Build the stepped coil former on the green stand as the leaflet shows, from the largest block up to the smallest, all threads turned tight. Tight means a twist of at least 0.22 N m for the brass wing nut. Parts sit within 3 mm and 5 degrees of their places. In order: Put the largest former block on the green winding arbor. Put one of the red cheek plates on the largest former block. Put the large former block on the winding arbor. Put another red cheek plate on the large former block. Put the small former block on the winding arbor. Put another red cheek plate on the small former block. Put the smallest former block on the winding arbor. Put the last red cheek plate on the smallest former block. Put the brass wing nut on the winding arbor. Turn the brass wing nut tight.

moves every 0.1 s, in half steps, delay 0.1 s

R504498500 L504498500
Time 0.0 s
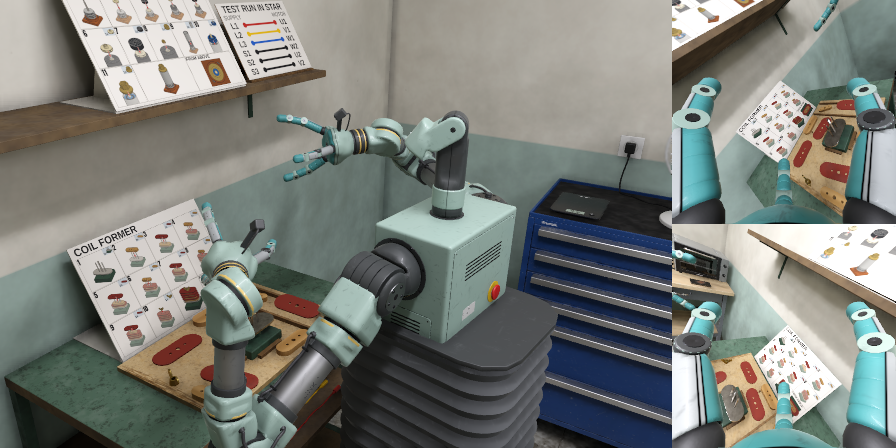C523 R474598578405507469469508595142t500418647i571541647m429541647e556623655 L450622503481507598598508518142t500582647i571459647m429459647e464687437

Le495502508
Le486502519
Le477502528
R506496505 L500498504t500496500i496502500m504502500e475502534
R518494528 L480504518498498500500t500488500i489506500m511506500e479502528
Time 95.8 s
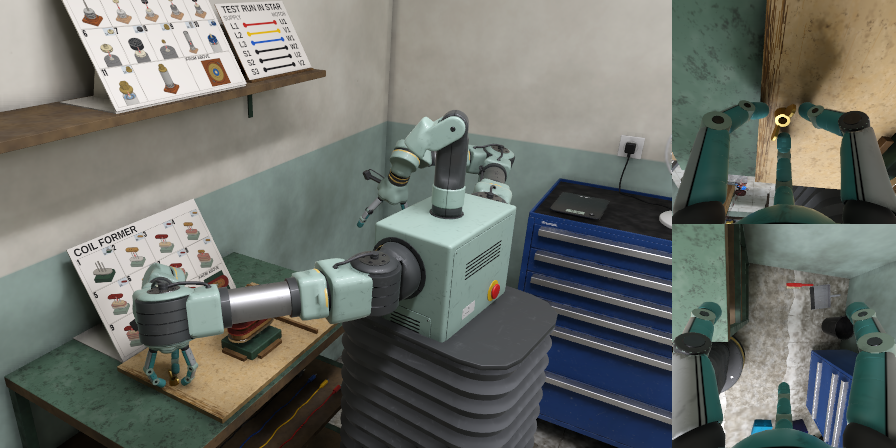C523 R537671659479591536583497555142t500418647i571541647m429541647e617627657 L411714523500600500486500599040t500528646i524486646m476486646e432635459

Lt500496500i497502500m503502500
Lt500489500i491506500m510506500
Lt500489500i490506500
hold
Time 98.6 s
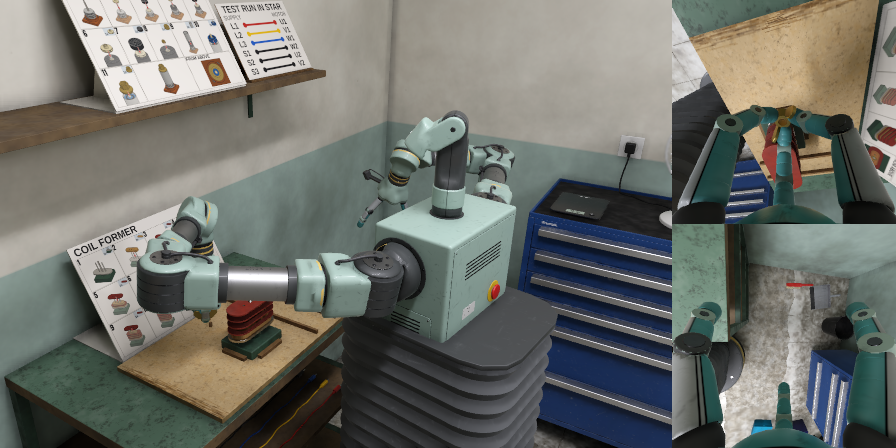C523 R537671660479591536583498555142t500418647i571541647m429541647e617627657 L429682542500600500401500511014t500514645i514492645m487493646e430624472

L550478549500392500500
L550482549500392500500
L550484547500394500500
L550486547500394500500
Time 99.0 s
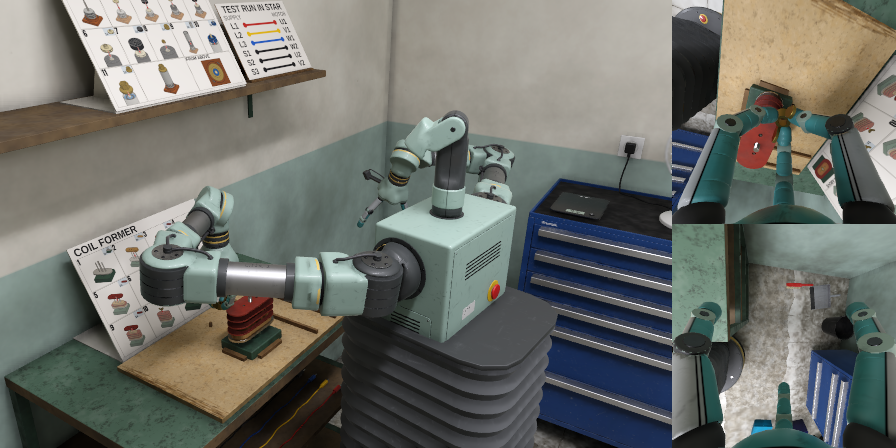C523 R537671660479591536583498555142t500418647i571541647m429541647e617627657 L437679550500600500411500455014t500514645i514492645m487493646e428626480

L550490547500392500500t500495498m510503495
L550492549500394500500
L548496546500400500500
L544498542500410500500
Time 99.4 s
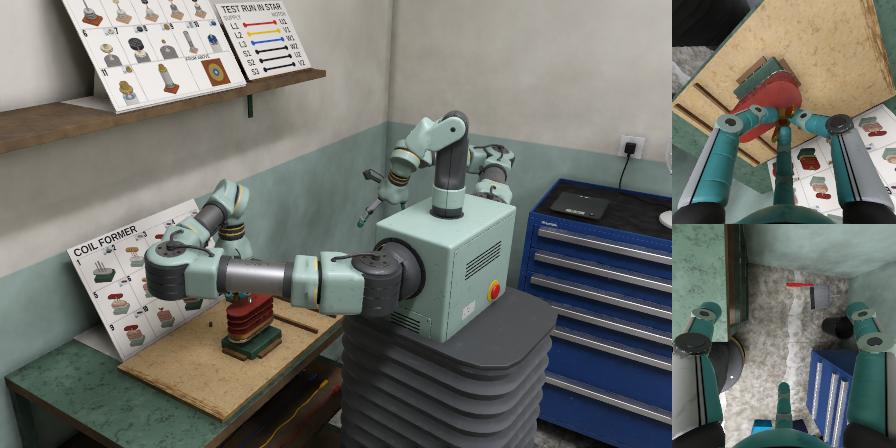C523 R538671660479591536583498555142t500418647i571541647m429541647e617627657 L444678558500600500448500415014t500514645i514492645m487493645e428629490

L537502535500428500500
L530506527500446500500
L521506516500468500500
L511502507
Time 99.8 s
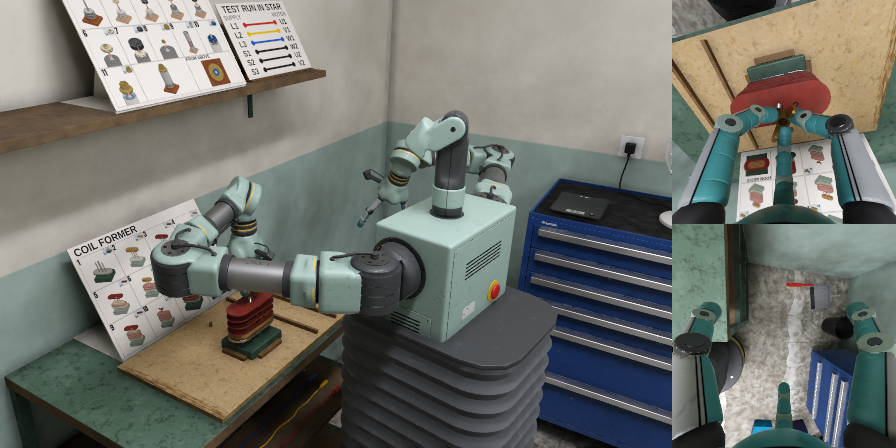C523 R538671660479591536583498555142t500418647i571541647m429541647e617627657 L449679563500600499478499403014t500514645i514492645m487493645e428631496

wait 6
L500498496
hold
hold
L500500496500494500500
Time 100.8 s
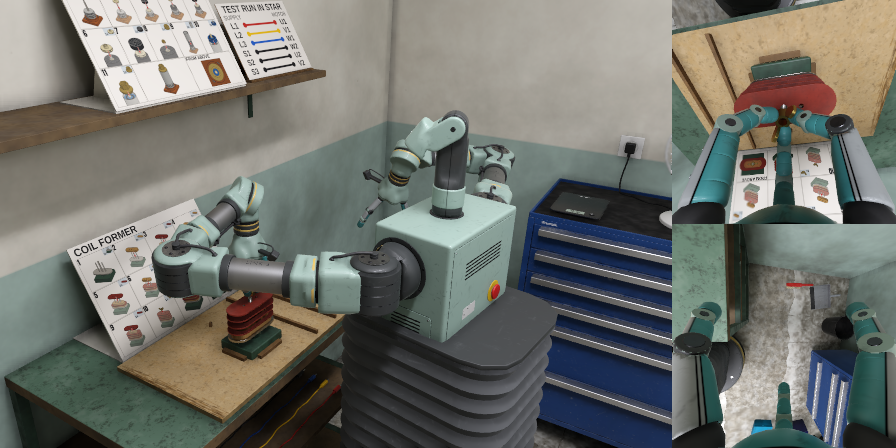C523 R538671660479591536583498555142t500418647i571541647m429541647e617627657 L450679563500600499482499402014t500514645i514492646m487493645e428632498

L500500496500484500500
L500500496500474500500
L500500496500468500500
L500500496500466500500
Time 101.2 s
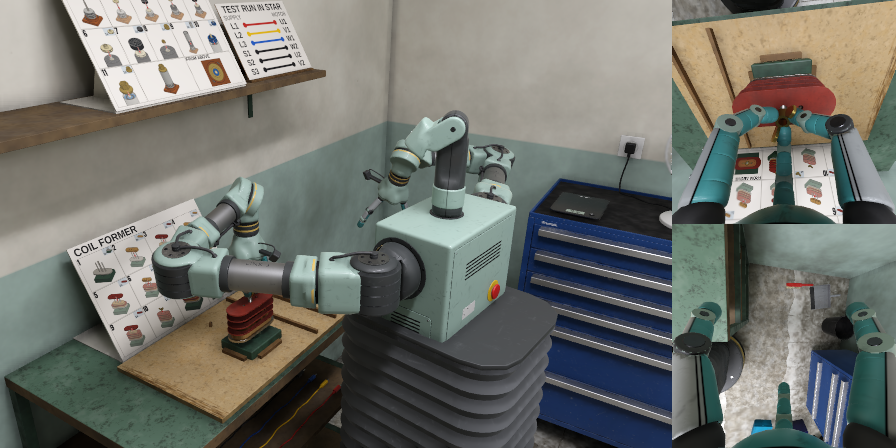C523 R538671660479591536583498555142t500418647i571541647m429541647e617627657 L450680563500600499490499401014t500514645i514492645m487493645e428633498

L500500496500466500500
L500500496502470500500
hold
L500504496
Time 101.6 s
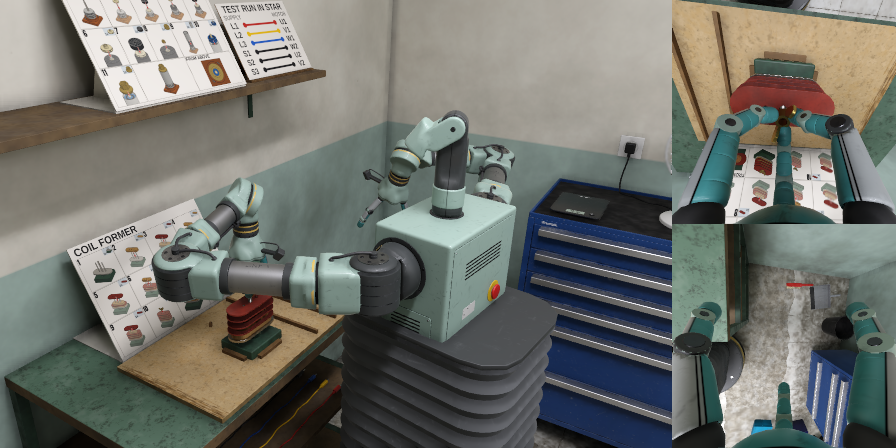C523 R538671660479591536583498555142t500418647i571541647m429541647e617627657 L450680563500600500509500400014t500514645i514492645m487493645e428635497

L500506496
L500510496i489504495
L502512496
L502510498
